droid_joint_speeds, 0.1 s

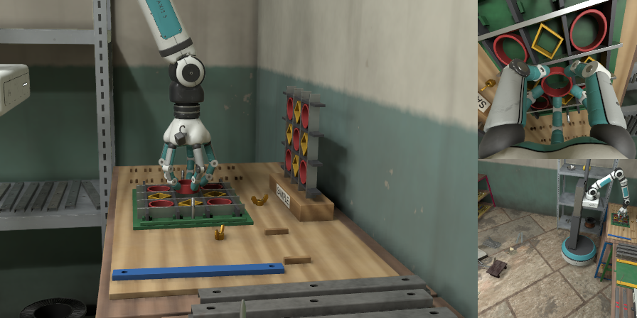R joints -9 41 114 1 24 -103, 521 78 72, 0 0 -100, -37 93 0, 49, tips 0 -34 146, 30 -10 146, 19 25 145, -19 26 146, -32 -10 146. Torso joints 791. Base. Camera 396 -1246 414, 18 96 -21, 98 -18 1

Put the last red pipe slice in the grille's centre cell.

[-0.01, 0.06, -0.02, 0.00, -0.03, 0.01, 0.78, 0.000, 0.000, 0.000, 0.000, 0.000, 0.000, 0.000, 0.000, 0.000, 0.000, 0.000, 0.000, 0.000, 0.000, 0.000, 0.000, 0.000, 0.000, 0.00]
